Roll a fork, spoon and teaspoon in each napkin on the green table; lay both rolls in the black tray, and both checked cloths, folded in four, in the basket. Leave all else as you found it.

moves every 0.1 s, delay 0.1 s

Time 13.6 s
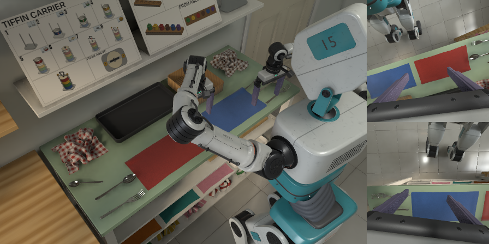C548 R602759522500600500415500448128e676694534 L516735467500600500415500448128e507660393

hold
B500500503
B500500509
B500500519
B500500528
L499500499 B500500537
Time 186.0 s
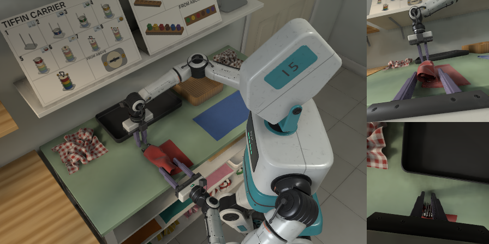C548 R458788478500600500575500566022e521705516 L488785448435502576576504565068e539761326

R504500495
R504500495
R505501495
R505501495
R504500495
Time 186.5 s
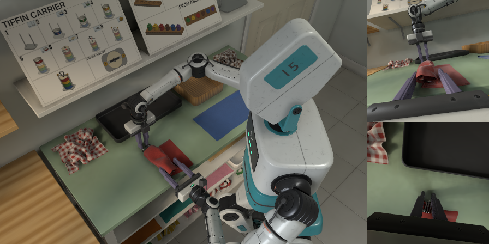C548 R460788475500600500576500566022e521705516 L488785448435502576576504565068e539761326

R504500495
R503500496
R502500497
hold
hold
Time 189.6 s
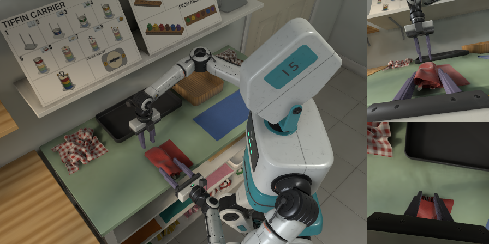C548 R467779471500600500576500566040e523700519 L488785448435502576576504565068e539761326

R518477501
R523479500500500500509
R527482500
R526484500500500499503
R521489500
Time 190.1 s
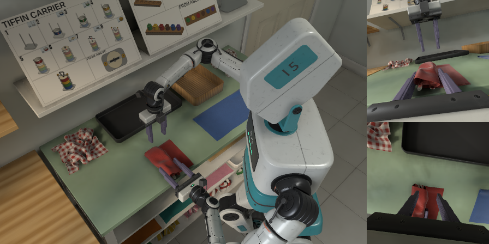C548 R479767471499600500575500566062e529694526 L488785448435502576576504565068e539761326

R514493500
R506497500
hold
R500500500
R500500500
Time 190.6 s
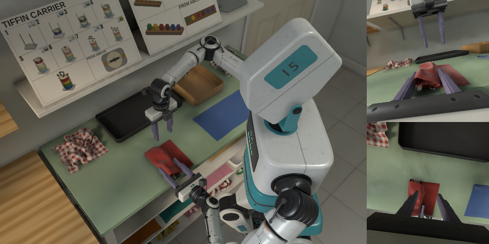C548 R484764471500600500575499566062e532692528 L488785448435502576576504565068e539761326

L500503500499500501503
L500502500500500500500
L500500499501500500505
L501498497502500500500
L503496494503500499500
L506497491
L509499488501500500500
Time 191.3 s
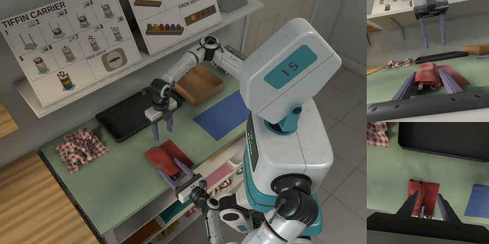C548 R484764471501600500575499566062e532692528 L489785447435501576576501565073e540761324

L511500486
L512500486
L512500486501500500497
L512501486501500500489
L510502488
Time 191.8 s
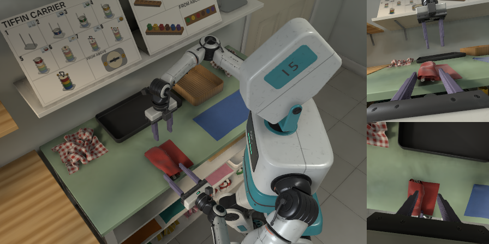C548 R484764471501600500575499566062e532692528 L494785439435500576576500565073e544759317

L507501491500500501490
L504501495500500500490
L501501499500500500497
hold
L500501500
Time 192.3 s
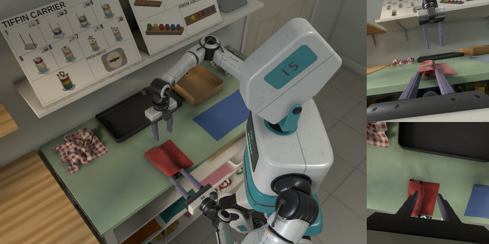C548 R484764471501600500575499566062e532692528 L498785435435500576576500565049e547759314

hold
hold
L500500500500500500493
Le496499500
L500500500500500500493
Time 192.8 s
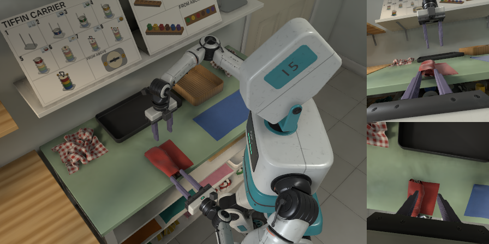C548 R484764471501600500575499566062e532692528 L498785435435500576576500565042e547759314

hold
hold
L500500500500500500493
hold
hold
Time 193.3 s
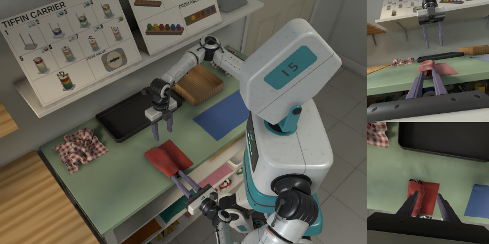C548 R484764471501600500575499566062e532692528 L498785435435500576576500565028e546759314

hold
L499500500500500500493
hold
hold
hold
L500500500500500500490
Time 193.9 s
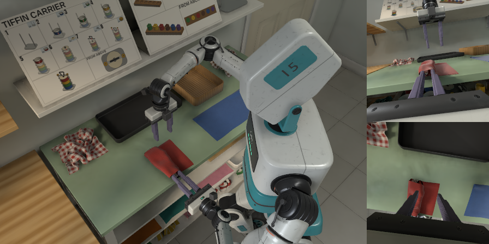C548 R484764471501600500575499566062e532692528 L498785435435500576576500565021e546759314

L500500500500500500490
hold
hold
L501500501500500500494
L501500501500500500494
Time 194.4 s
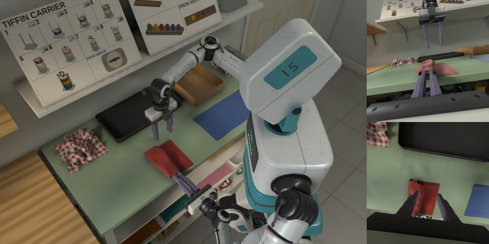C548 R484764471501600500575499566062e532692528 L498785435435500576576500565011e546759314

L500500500500500500495
L500500500500500500495
L500500500500500500495
hold
hold
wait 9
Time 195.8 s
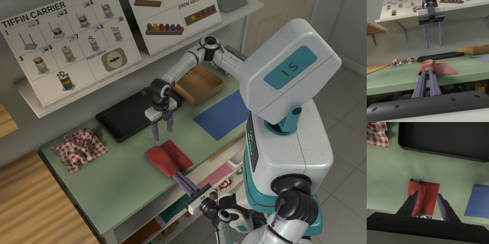C548 R484764471501600500575499566062e532692528 L498786435435500576576500565011e546759314

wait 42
L500499500498500502500
L500498500495500505500
L500498500492500509500
L500497500490500512500
L501497501489500514500
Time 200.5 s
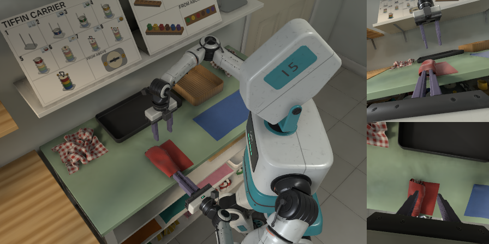C548 R484764471501600500575499566062e532692528 L498785435435500576575510565011e546758314

L501498501488500514500
L501498500488500514500
L501498500488500513500
L500499500488500513500e494496501
L500499501488500513500
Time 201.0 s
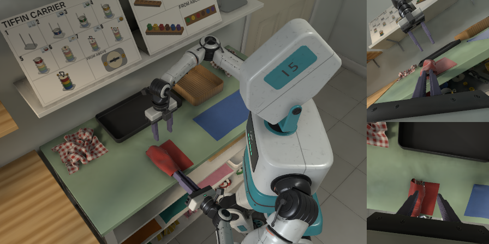C548 R484764471501600500575499566062e532692528 L498783435435499576568543559011e545758314

L501499501487500513500
L502500501487500513500
L501500501488500513500
L500500501488500513500
L501501501487501513500
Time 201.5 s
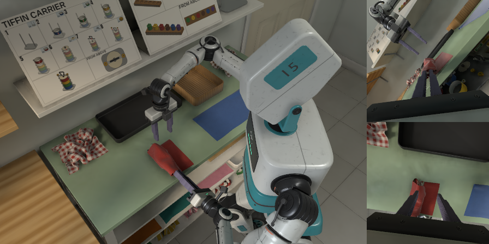C548 R484764471501600500575499566062e532692528 L499783436434499576553571546011e543757314

L501501500487501514500
L501501500488500514500e495497501
L500500500488499513500
L500500501488499513500
L500499501488500513500
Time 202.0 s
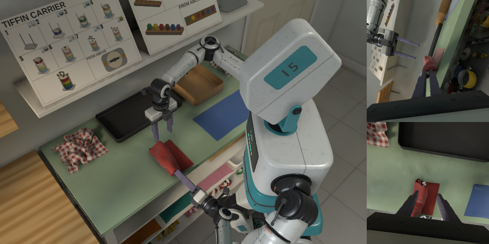C548 R484764471501600500575499566062e532692528 L499783436435500576531591527011e541756315

L500500500488500514500
L501500500489500514500
L501500501489500514500
L500500501488500513500e494496502
L500500500488500513500
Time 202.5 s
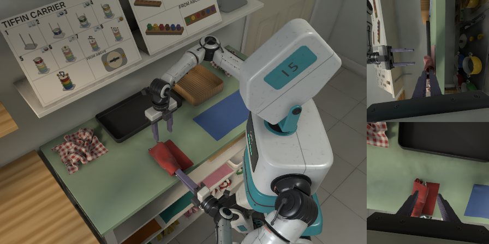C548 R484764471501600500575499566062e532692528 L499783437435500576506600505011e540755316

L501499501489500514500
L501500501489500514500
L500500500489500513500
L500499500491500510500
L500499500494500507500
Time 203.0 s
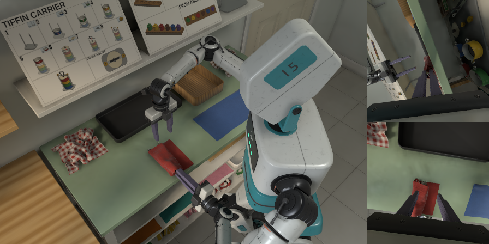C548 R484764471501600500575499566062e532692528 L500783437435500576480597483011e537754317

L500500500
hold
L500501500500499500500
hold
hold
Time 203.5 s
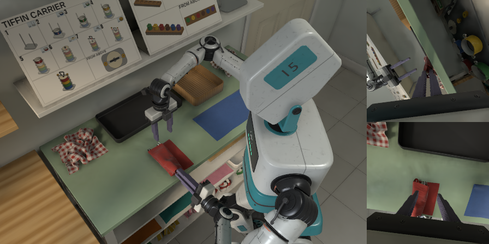C548 R484764471501600500575499566062e532692528 L500783437435500576474594478011e537754317

hold
hold
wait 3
L500500500498500502500
L500500500495500505500
L500500500492499508500
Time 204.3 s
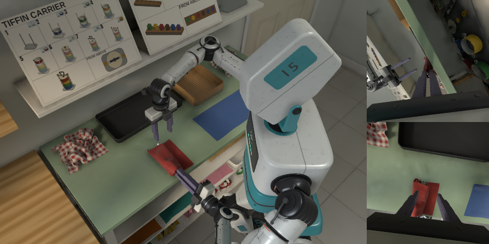C548 R484764471501600500575499566062e532692528 L500783437435500576471593476011e537754317

L500500500490499511500e495497503
L501501500489500513500
L500501500488499513500
L500502500487499512500
L500501500487499512500
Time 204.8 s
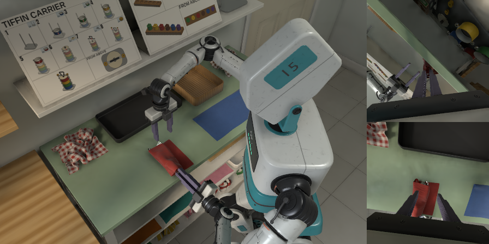C548 R484764471500600500575499566062e532692528 L500783437435499576452578460011e535753318

L499501500488499513500
L499501500488499513500
L500501500488499512500
L501501501488499512500e494497504
L500500501488499513500
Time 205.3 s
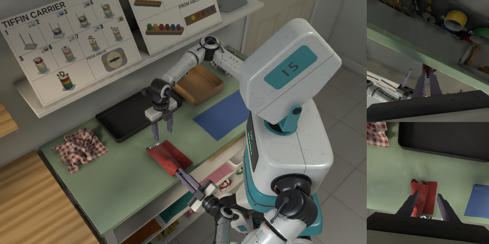C548 R484764471501600500575499566062e532692528 L501783437435499576435553445011e534752318

L500500501488500513500
L500500500488500513500
L500500500488499513500
L500500501489499512500
L501501501489499512500
